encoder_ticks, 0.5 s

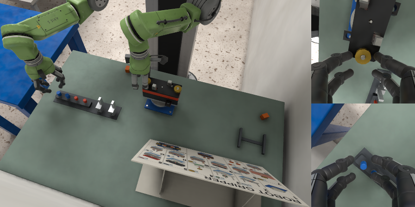R joints 18 1 35 66 135 127 -20, 498 -337 880, 0 0 -100, -72 70 0, 29, tips 19 -23 146, 18 22 146, -18 22 147, -18 -23 147. L joints -30 -14 43 83 120 148 -18, 400 12 927, 0 0 -100, 98 21 0, 37, tips 18 26 147, 18 -27 147, -18 -25 146, -18 25 146. Torso joints 800. Base. Camera 834 206 1603, -46 -15 -88, -30 95 -1
2257,2060,2450,2795,3580,3497,1825,29,19,-23,146,18,22,146,-18,22,147,-18,-23,147,1705,1889,2541,2997,3409,3734,1844,37,18,26,147,18,-27,147,-18,-25,146,-18,25,146,800,0,0,2048

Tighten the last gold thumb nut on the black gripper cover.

2257,2060,2450,2795,3580,3497,1825,29,18,-23,146,18,23,146,-18,23,146,-18,-23,146,1709,1905,2515,3016,3400,3744,1965,9,18,13,147,18,-13,147,-18,-13,147,-18,13,147,800,0,0,2048
